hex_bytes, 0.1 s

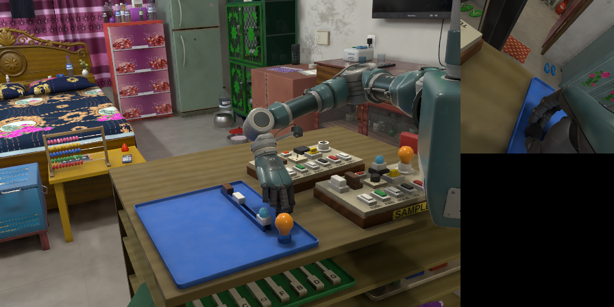R 98 489 952, -1 100 0, 30 0 -95, 17, tips 15 31 124, 24 62 125, 7 64 125, -10 40 62, -21 40 56. Base. Camera 528, -2 33 94, 100 6 0

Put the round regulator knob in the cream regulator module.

86C7427808047FE8C6F9A8008008008008008008008008008018017EA7FA7FD7ED800800800
